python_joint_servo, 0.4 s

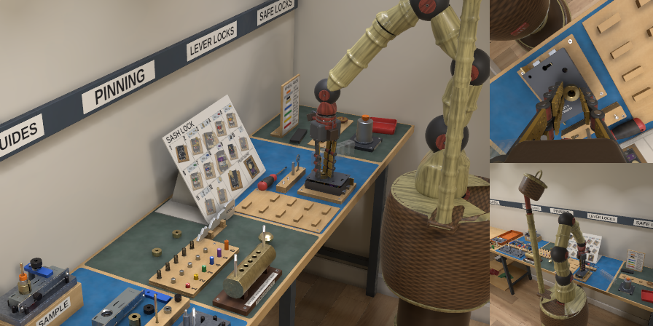R joints -9 -11 37 117 0 37 -142, 404 63 76, 0 0 -100, 49 87 0, 28. Torso joints 177. Base. Camera -401 2091 1137, 43 -79 -43, -88 -48 0
arm.servo_j([-0.161, -0.194, 0.653, 2.034, 0.006, 0.645, -2.475])
arm.gripper.move(0.028)
torso.move(0.177)
base.move(0.000, 0.000, 0.000)

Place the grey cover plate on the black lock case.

arm.servo_j([-0.160, -0.182, 0.665, 2.032, 0.004, 0.625, -2.474])
arm.gripper.move(0.019)
